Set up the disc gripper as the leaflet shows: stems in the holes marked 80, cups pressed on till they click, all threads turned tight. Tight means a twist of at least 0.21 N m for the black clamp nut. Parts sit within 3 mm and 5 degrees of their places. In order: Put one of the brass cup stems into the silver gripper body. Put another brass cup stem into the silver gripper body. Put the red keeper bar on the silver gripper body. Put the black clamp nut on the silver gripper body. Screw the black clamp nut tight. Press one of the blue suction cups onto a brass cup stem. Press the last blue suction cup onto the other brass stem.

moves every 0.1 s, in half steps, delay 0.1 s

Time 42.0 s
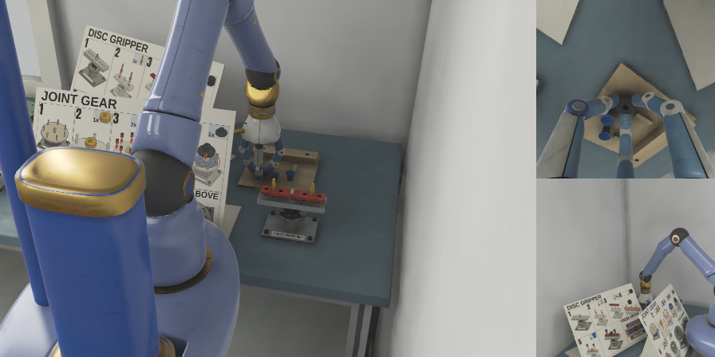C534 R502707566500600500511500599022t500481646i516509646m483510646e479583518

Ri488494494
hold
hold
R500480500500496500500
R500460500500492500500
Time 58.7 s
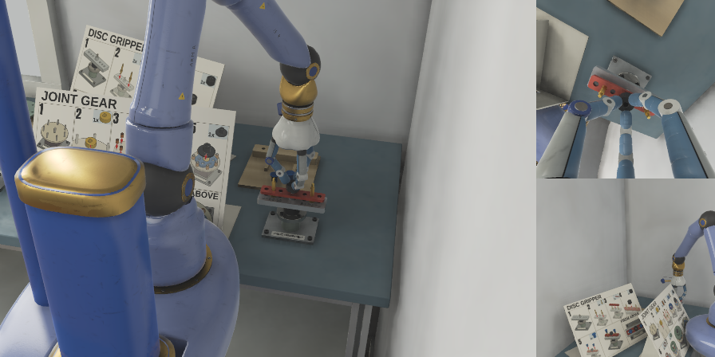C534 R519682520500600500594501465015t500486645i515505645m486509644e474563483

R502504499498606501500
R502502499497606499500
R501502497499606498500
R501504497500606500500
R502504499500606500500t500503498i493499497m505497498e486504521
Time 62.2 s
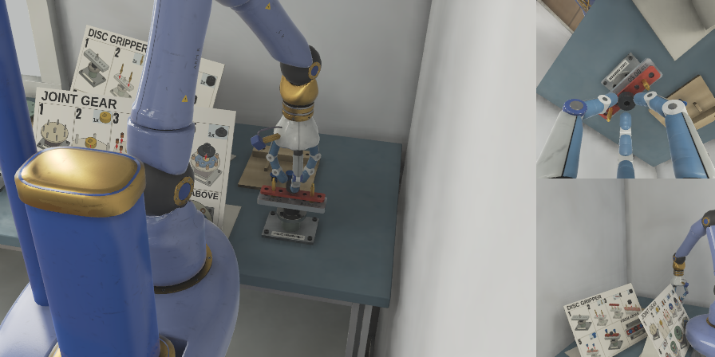C534 R519682519500600500484500599028t500478647i519511647m481511647e476562480

R500500500500396500500
R500500500500394500500
R501500502502394499500
R501500502503394501500
R502498499500394500500
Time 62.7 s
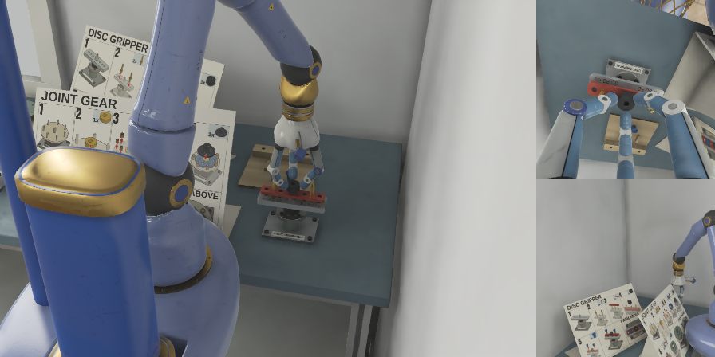C534 R519682520500600500408500539028t500478647i519511647m481511647e478562479

R502498499500394500500
R500500500502398499500
R498504501502424499500
R498506501500454500500
R500504500500478500500
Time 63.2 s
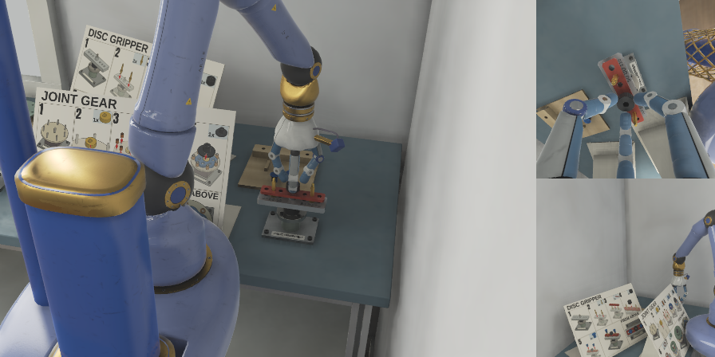C534 R519682520500600500410500456028t500478647i519511647m481511647e479562478

hold
R500500500
R500500500500500500500
Rt500503500i497498500m503498500
R500500500500502500500t500505500i495497500m505497500
Rt500505500m501500500
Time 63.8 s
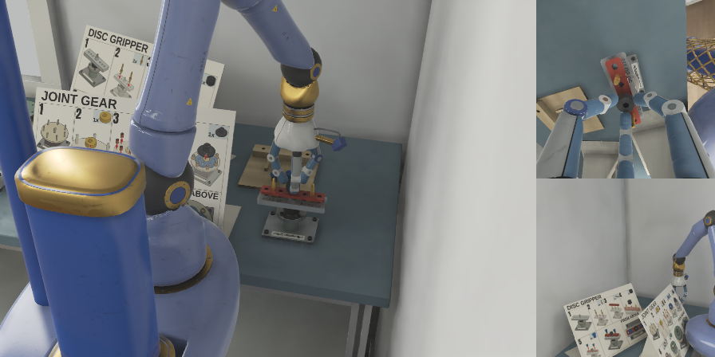C534 R519683520500600500413500450025t500480647i518511647m481510647e480563478

R503500501500504500500t500501500
R502500499500504500500t500503498i495497497m506496497
R500502500500506500500t500506497i491494495m511493495
R500500500500510500500i493495496m510494496
R500500500500520500500t500505498
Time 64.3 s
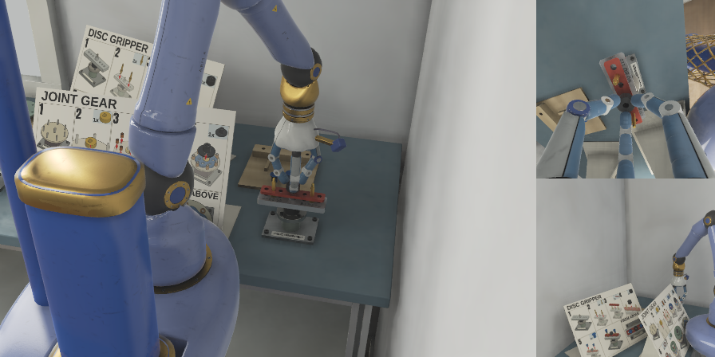C534 R519683520500600500411500455021t500482646i515509647m483510647e480563478

R500502500500536500500
R502504499500566500500i494498497m506496497
R502504499498592501500i494498498
R502504499498604501500m505496497
R502506499498608501500t500502499i493497497m506495497
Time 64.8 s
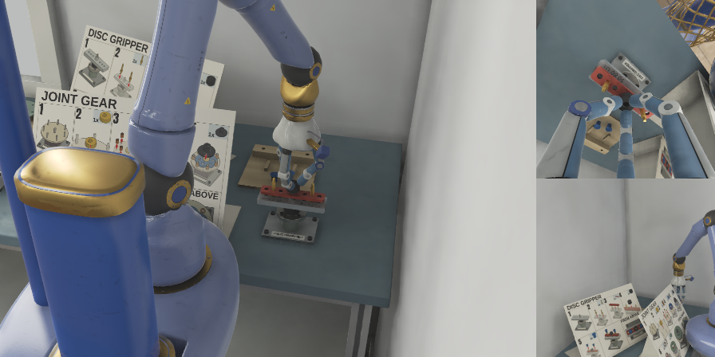C534 R519682520500600501401500510015t500486645i514507645m486509645e479562478

R499506498498608501500t500503498i492496496m507495496
R500504500498608501500t500503499i491496496m508494496
R502504499497608499500t500503499m509494496
R501504497499608498500i490497495
R501506497500606500500
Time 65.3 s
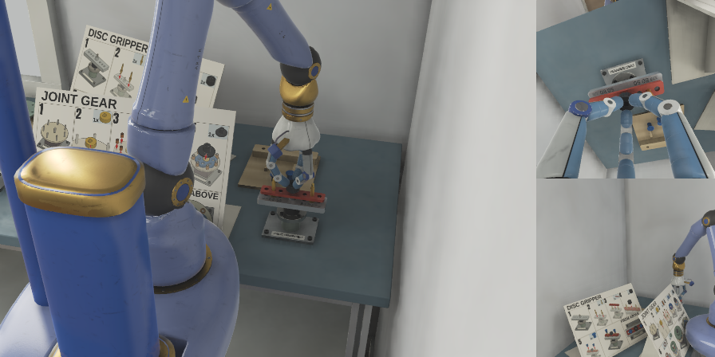C534 R519682520500600500457500590013t500487644i515506646m487509645e477562480

R501506497498606501500
R500506500498608501500
R500506500500608500500
R499506498500608500500
R500506500498608501500
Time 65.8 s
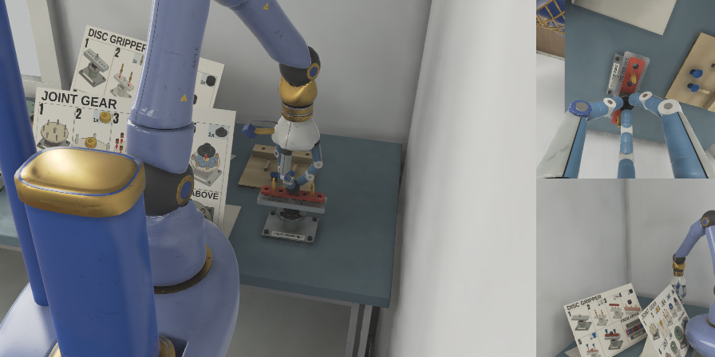C534 R519682520500600501553499585013t500487644i515505646m488509645e476562481

R500504500498606501500
R500504500500606500500
R500506500500608500500
R500506500500608500500
R500504500500608500500
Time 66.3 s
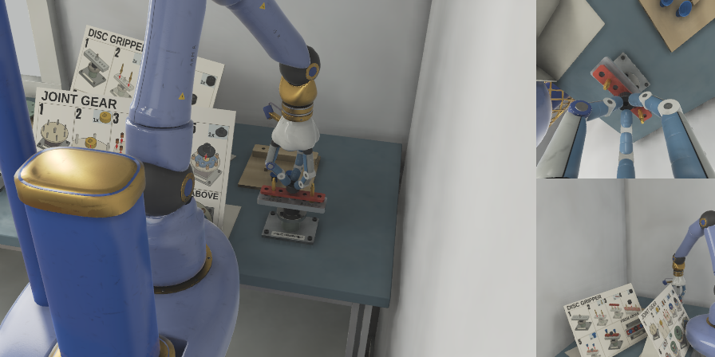C534 R519682520500600500600500500013t500487644i515505645m488509645e474563483

R502504499500608500500
R503504501500606500500
R503504501500606500500e486506521
R503504501500606500500
R501504502498608501500
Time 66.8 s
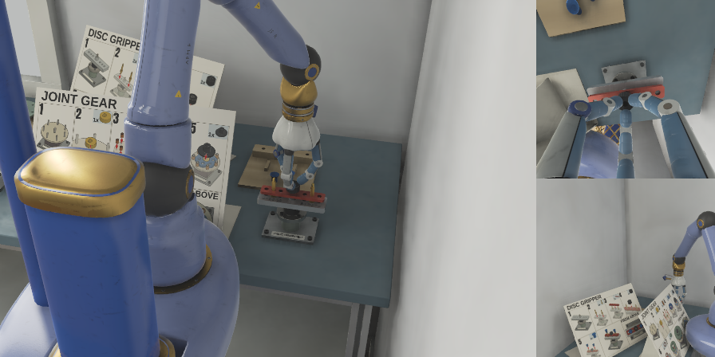C534 R519682520500600501553501415013t500486645i514505645m487508645e471563486

R503504501500608500500
R503504501499608498500
R503504501499608498500
R503504501499602498500
R503504501500578500500
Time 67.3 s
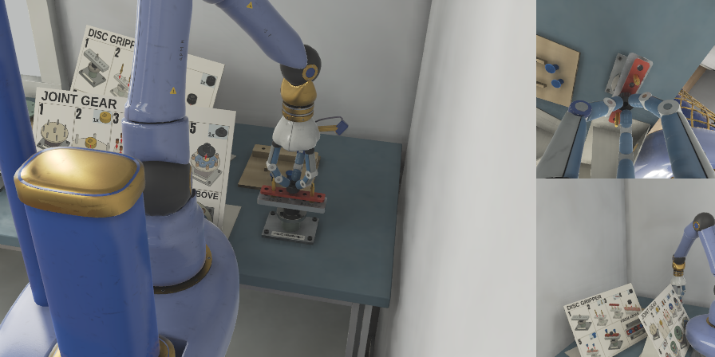C534 R519682520500600501457500410013t500487644i514505645m487509646e467564490

R503504501500550500500
R503504501499524498500
R503504501499508498500
hold
hold
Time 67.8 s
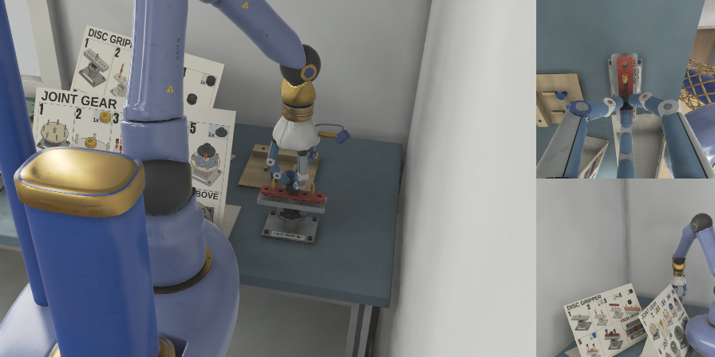C534 R519682520500600500430500428013t500487644i514506645m487509646e465565493

R503500501500486500500t500502499i492498496m507495496
R503498501500464500500t500498500i497501498m502498498
R503496501500434500500t500493502i503504501m497501500
R501498502500408500500t500491503i506504502m496503501
R500500500500396500500t500493502i507504502m496503501
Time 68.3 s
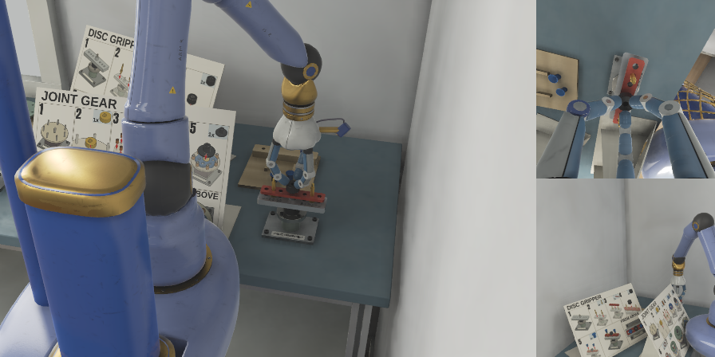C534 R519682520499600500461500408018t500483645i514508645m484509646e467565491

R498500501502392499500i504502501
R497500499502392499500
R499500498500394500500
R500500500500394500500
R498500501500394500500
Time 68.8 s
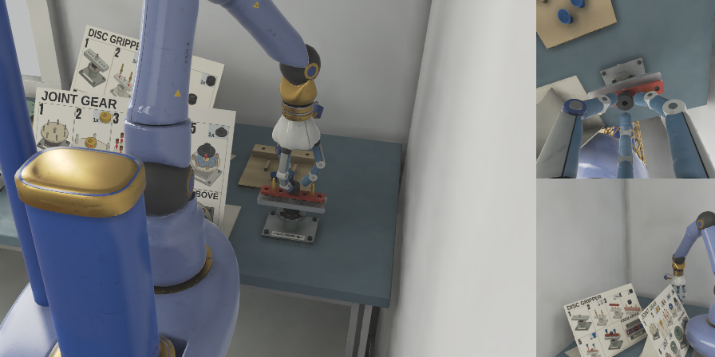C534 R519682520500600500558500419028t500478647i519511647m481511647e470563486

R499500498500394500500
R499498498501394502500
R500498500501394502500
R500500500500392500500
R499500498500392500500
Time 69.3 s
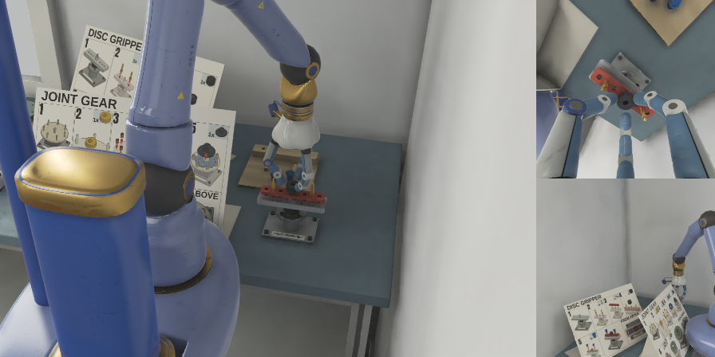C534 R519682520500600500600500507028t500478647i519511647m481511647e473563484

R499500498500394500500
R502500499500394500500
R502500499500394500500
R500500500501394502500
R500500500501394502500
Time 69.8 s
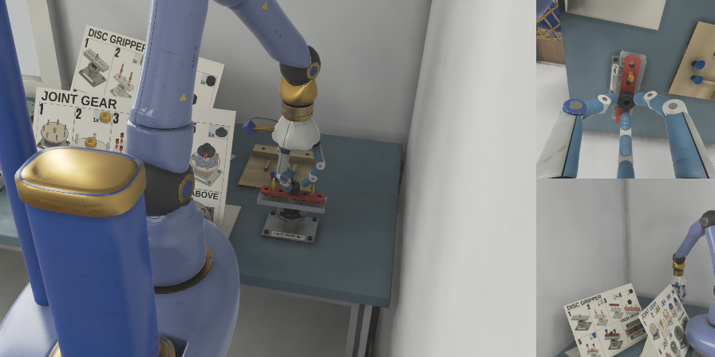C534 R519682519500600500546500589028t500478647i519511647m481511647e475563482

R502500499500394500500
R502500499502392499500
R500500500502392499500
R500500500500392500500
R501500502500394500500
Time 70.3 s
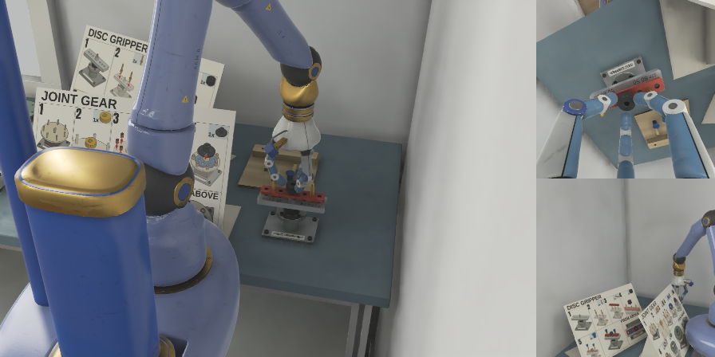C534 R519682519500600500448499585028t500478647i519511647m481511647e477562480

R501500502500394500500
R500498500502394499500
R500498500502394499500
R500500500500392500500
R501502502500396500500
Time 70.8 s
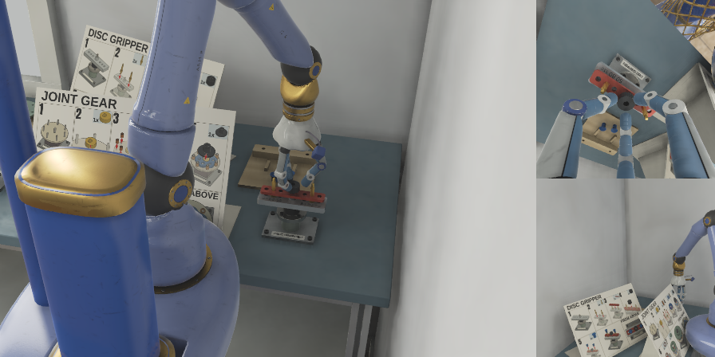C534 R519682520500600500400500501028t500478647i519511647m481511647e478562479

R500504500502424499500
R500506500502454499500
R500504500500478500500
hold
hold
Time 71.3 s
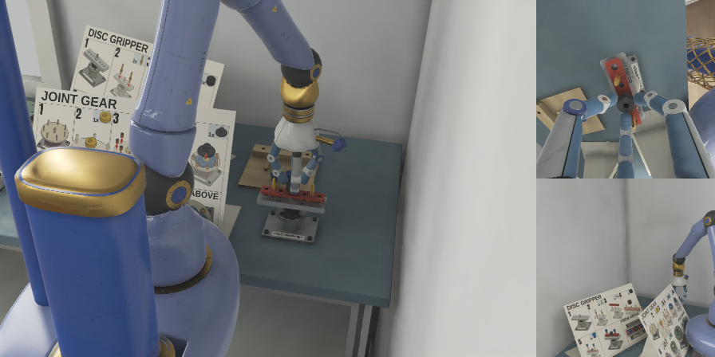C534 R519683520500600500413500451028t500478647i519511647m481511647e480563479

Rt500503500i498499500m502499500
R500500500500502500500t500505500i496498500m504497500
R500500500500504500500t500505500i496498500m504497500
R500500500500504500500t500505500i495497500m500500499
R500500500500506500500t500502499i497498499m504498498
R500500500500510500500t500505497i493496496m508495496
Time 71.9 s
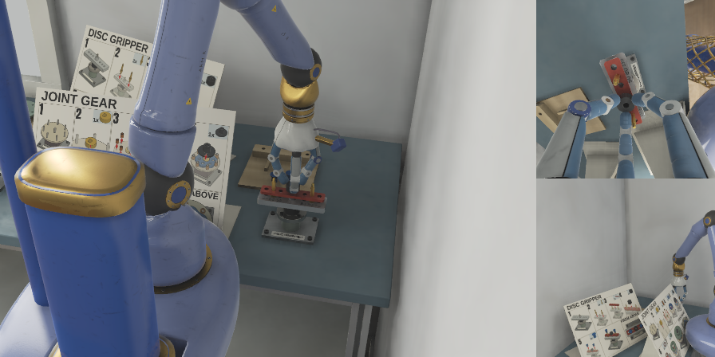C534 R519683520500600500411500454023t500482647i517509647m482511647e480563479

R500502500500522500500t500506497i492496495m509494496
R500502500500536500500t500505497i493497496m507495497
R502502499500564500500i495498498
R502502499500592500500t500504498
R502502499498606501500
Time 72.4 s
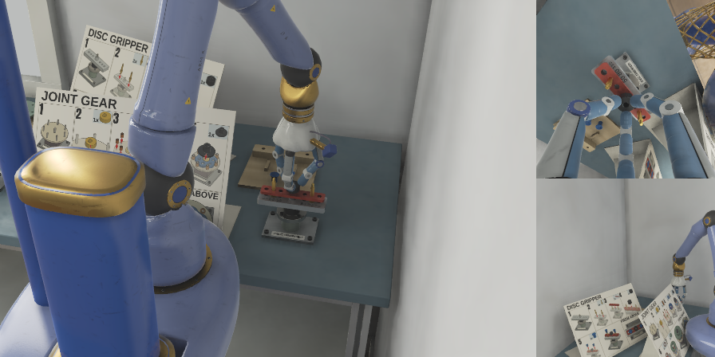C534 R519683520500600501400500492017t500485645i514508645m485510646e479563479

R500504500498608501500i495498498
R500506500498608501500i495498498m505496498
R499504498498608501500t500502499i494497497m506496497
R501504497498608501500t500503499i493497497m507495497
R501506497500608500500t500503499i491497496m508495496
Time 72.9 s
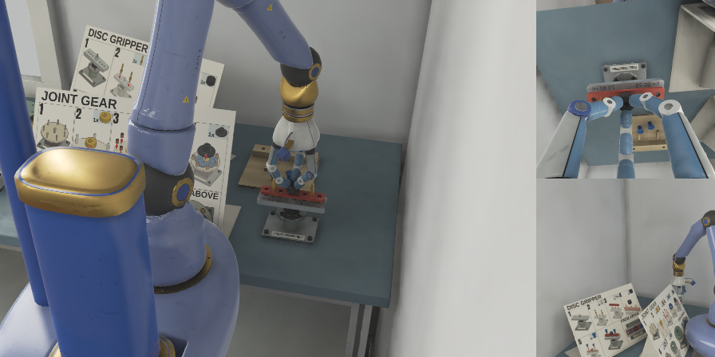C534 R519682520500600500440499580014t500487644i514506645m486509645e477563480

R499506498500608500500t500503499m508494496
R500506500498608501500
R500506500498608501500
R500506500498608501500
R500506500498608501500
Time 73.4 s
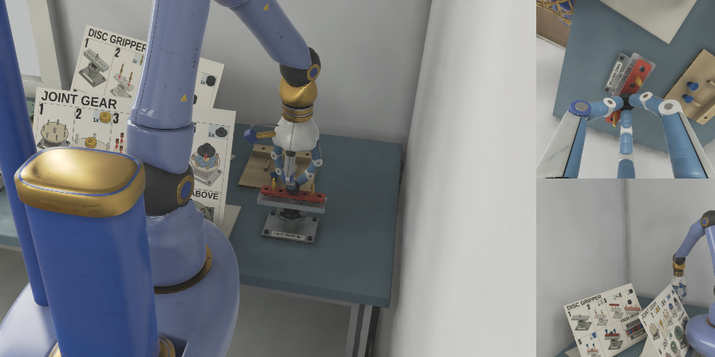C534 R519682520500600501537499593014t500487644i515506645m487509645e476563481

R500506500498608501500
R500506500500608500500
R502504499500606500500
R502504499498606501500
R500506500498608501500e487504518
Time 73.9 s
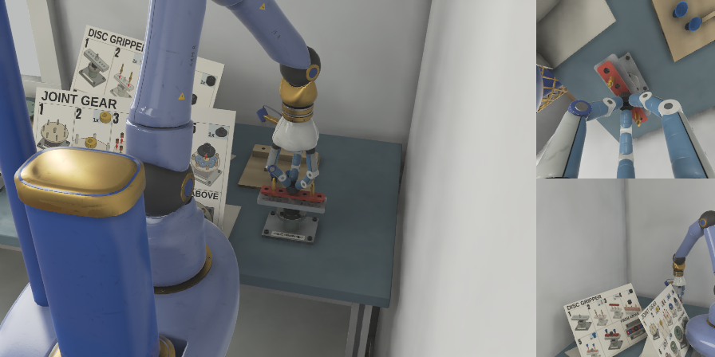C534 R519682520499600501598500518014t500487644i515505645m487509645e474563483

R500506500499608498500
R500504500499608498500
R502504499500608500500
R503506501498606501500
R503504501498608501500
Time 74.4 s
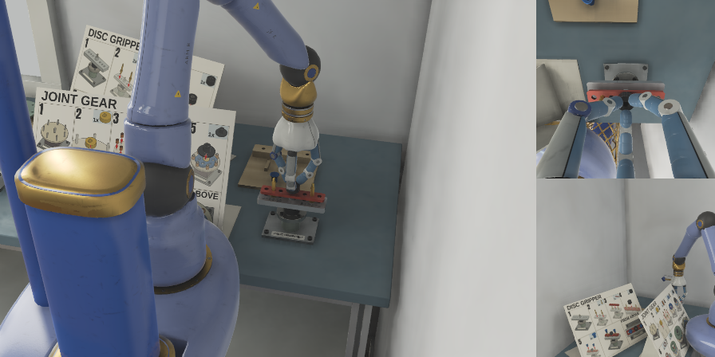C534 R519683520499600501567501426014t500487644i515505645m487508645e471564486

R503504501499608498500
R502504499499608498500
R503504501499608498500
R503504501500606500500
R504504500500602500500
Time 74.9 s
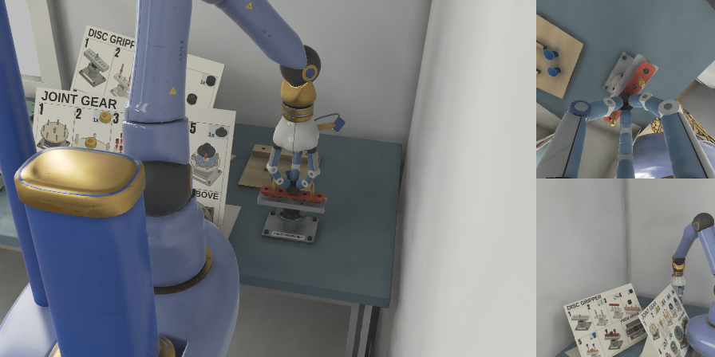C534 R519683520500600501473501404014t500487644i514506645m486509645e467565491

R504504500497578499500
R503504501499550498500
R502504499500524500500
R502504499500508500500
hold
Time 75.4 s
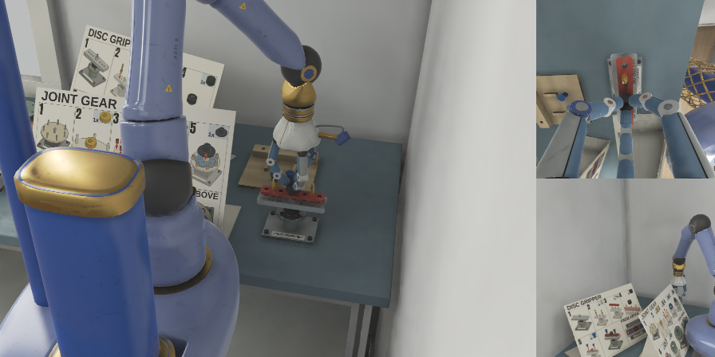C534 R519683520499600501429500430014t500487644i514506645m486509645e464566495

hold
R503500501499484498500t500502499i493498496m507495496
R503494501499464498500t500498501i498501499m502498499
R503494501500436500500t500492502i504503501m497501501
R500496500500410500500t500491503i506504502m496503501
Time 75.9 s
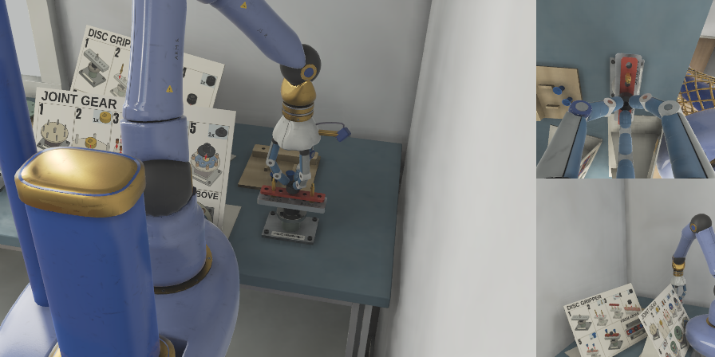C534 R519682520500600500443500418014t500487644i512507644m485508645e464566493

R500500500500398500500
R498500501500396500500
R498500501500396500500t500499500
R499500498500396500500
R499500498501398502500
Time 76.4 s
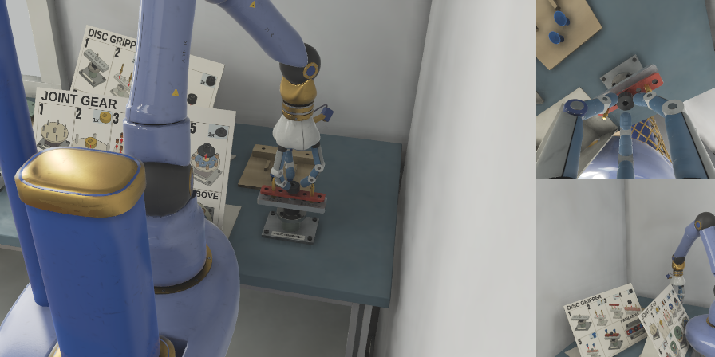C534 R519682520500600500535500406027t500479647i518511646m481511646e469564488

R500500500501398502500
R500500500500398500500
R499500498500396500500
R499500498500396500500
R500500500501398502500
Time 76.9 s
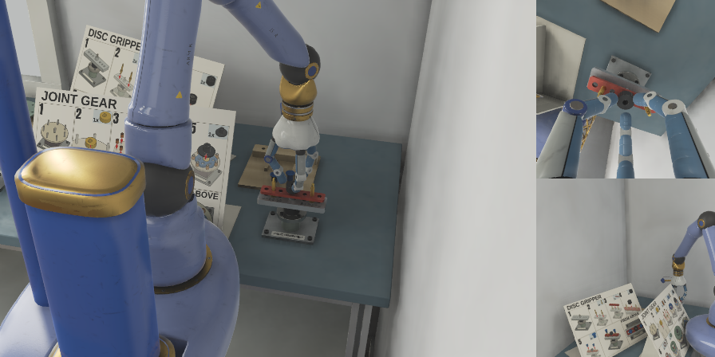C534 R519682520500600500598500478027t500478647i518511646m481511646e472563485

R498498501501398502500
R500498500502396499500
R501500497502396499500
R501500497500398500500
R500500500500396500500
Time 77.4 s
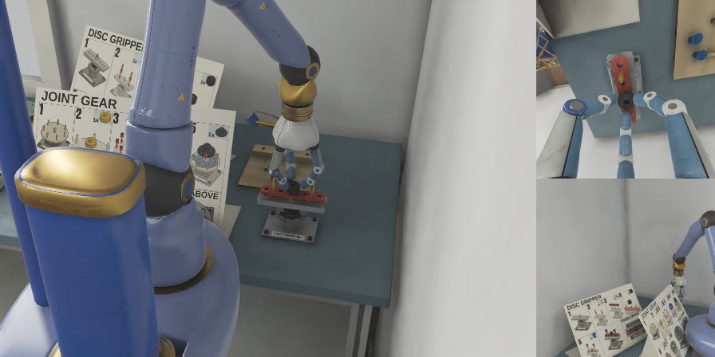C534 R519682519500600501572499569027t500478647i518511646m481511646e474563482

R500500500500396500500
R502500499500398500500
R502500499500398500500
R500500500500398500500
R501500502500396500500
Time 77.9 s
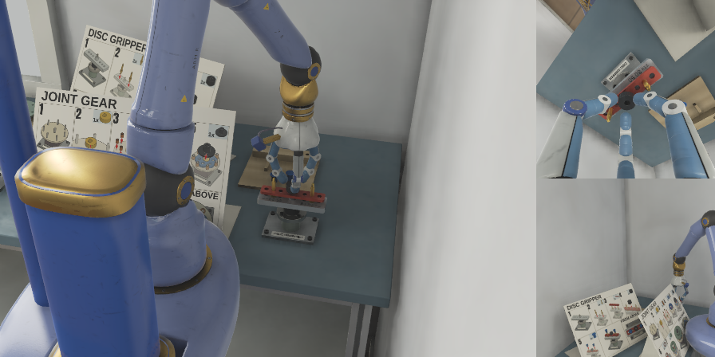C534 R519682519500600500483500598027t500478647i518511646m481511646e476563481

R501500502500396500500
R500500500500402500500
R500506500500426500500
R500512500500452500500
R500508500500476500500
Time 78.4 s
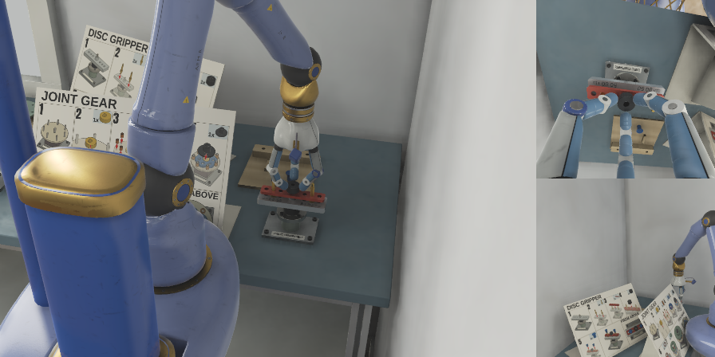C534 R519683519500600500415500553027t500478647i518511646m481511646e477563480

hold
hold
hold
Rt500503500i498499500
R500500500500502500500t500505500i496498500
R500500500500504500500t500505500i496497500
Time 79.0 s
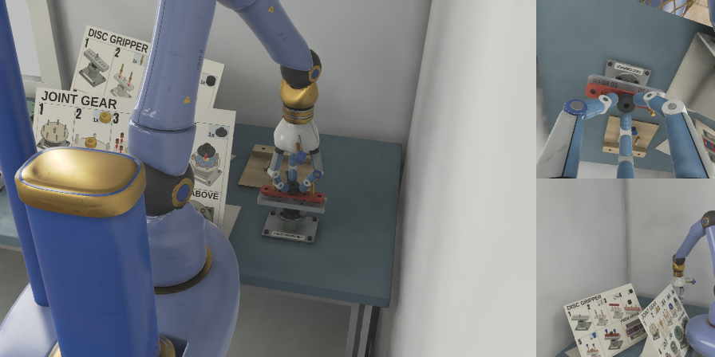C534 R519683519500600500412500548026t500480647i518510647m481511647e478563481

R500500500500506500500i500500499
R500500500500506500500t500509495i488493493m512493494
R500502500500510500500t500518490i477487485m523486486
R500502500500520500500t500521488i473485482m526485483
R500502500500536500500t500515492i479488488m518491490
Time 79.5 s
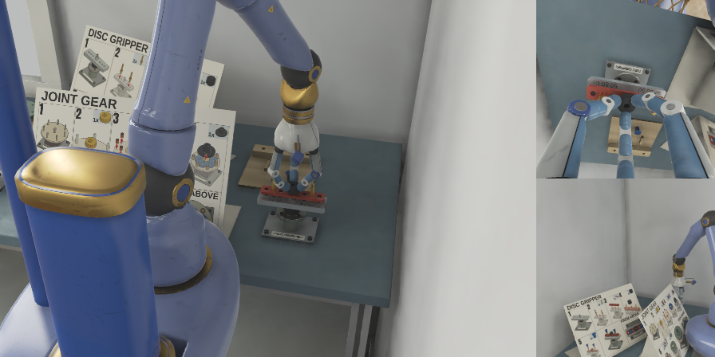C534 R519683519500600500416500554017t500485645i515508645m485508644e478563481

R500506500500564500500t500507496i485492492m514493493
R500506500500592500500t500508496i484491491m515492492
R500506500500604500500t500509495i483491490m516491491
R500508500500606500500t500510495i482490490m517491491
R500508500500606500500i481490489m518490490
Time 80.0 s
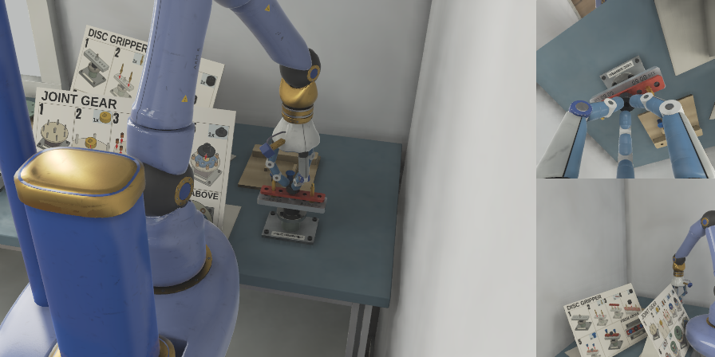C534 R519683519500600500475500597014t500488644i514507644m485508644e476563481

R500508500498604501500t500512494i480489488m519490489
R500508500498604501500t500513493i479489487m519489488
R500508500500606500500i478489486m520489487e492502518
R500508500500606500500t500514492i477488485m521488486e490504519
R500508500500606500500
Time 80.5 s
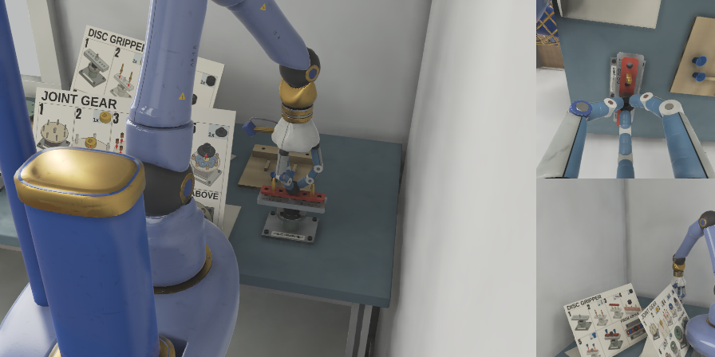C534 R519683520500600500567500574013t500488644i514507645m486508645e474563484

R502508499500606500500t500516491i475487484m523487485
R502508499500606500500t500517490i475487482m524487483
R503508501498606501500i474486482m525487483
R503508501498606501500t500518489i473486481m525486482
R503508501499606498500
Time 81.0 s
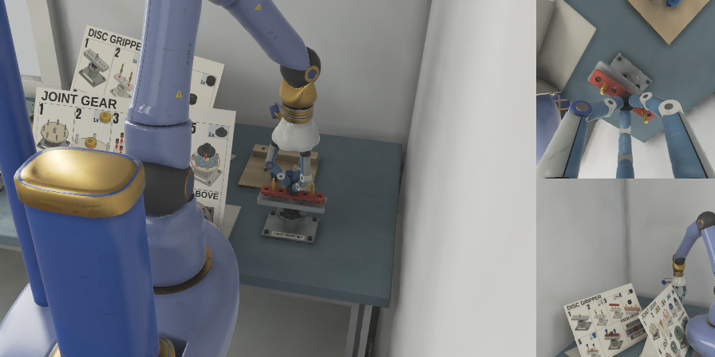C534 R519683520499600500599501484013t500487644i514506645m485507645e472564486

R502510499499606498500
R503510501499604498500
R503510501498606501500
R503510501498606501500
R503510501499600498500
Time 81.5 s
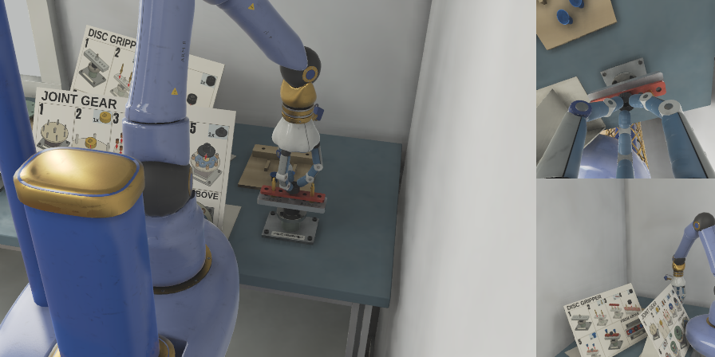C534 R519683520499600501540501408013t500487644i514506645m485507645e469564490

R503510501499578498500
R504510500498550501500
R504510498498526501500
hold
hold
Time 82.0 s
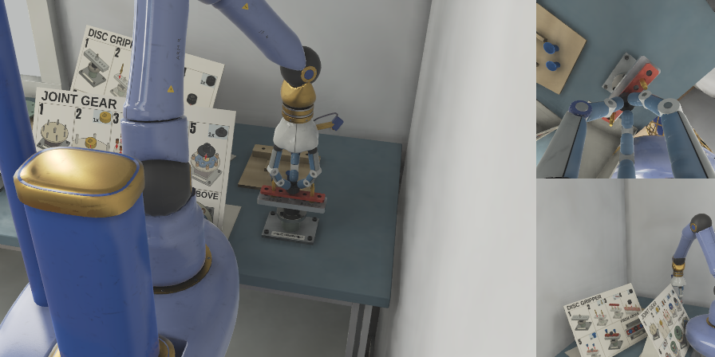C534 R519683520499600501490501401014t500488644i516503645m488510644e466566493

R502506499i472488481
R502504499499498498500t500511493i479492487m517487488
R504502498t500498500i494500497m503495497
R504500498500498500500t500489503i505507502m493501502
R503500501500498500500t500487503i507508502m491503502
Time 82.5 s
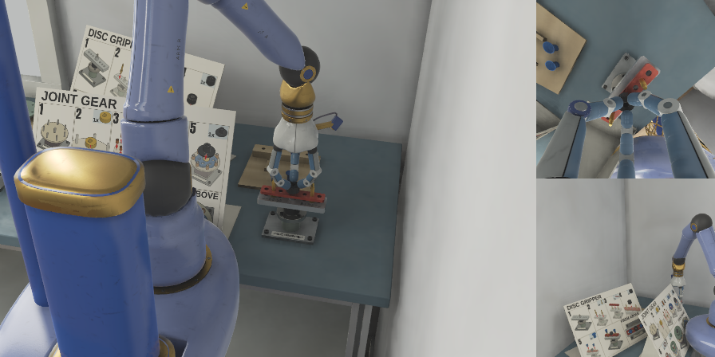C534 R519683520500600500491500400014t500487643i515503644m487510644e465565493

R501500502500496500500t500487504i508510503m491504503
Rt500495501i504505501m493503502
R500500500500498500500t500499500i501502500m498500500
R500500500500498500500t500502500m501499500
R500500500500498500500t500501500
